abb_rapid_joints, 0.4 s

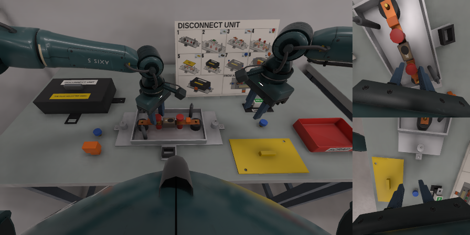R joints 111 54 -114 112 -81 80 125, 425 -243 115, 0 0 -100, 95 33 0, 38. L joints 100 23 -110 99 -83 73 130, 443 66 60, 0 0 -100, -84 54 0, 36. Torso joints 401. Base. Head 0 50. Camera 106 0 458, 64 0 -77, 0 -100 0
T_ROB_R: MoveAbsJ [111.3,54.2,-113.9,111.6,-80.6,79.9,124.9], vmax, fine, tool0;
T_ROB_R: g_MoveTo 38.2;
T_ROB_L: MoveAbsJ [100.0,23.3,-110.0,98.8,-83.2,73.0,130.2], vmax, fine, tool0;
T_ROB_L: g_MoveTo 36.0;
Set_torso [400.8];
Set_base [0.0,0.0,0.0];
Set_head [-0.1,50.0];

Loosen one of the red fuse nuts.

T_ROB_L: MoveAbsJ [97.9,24.1,-107.4,98.8,-85.0,74.9,76.1], vmax, fine, tool0;
Set_base [0.0,0.1,0.0];
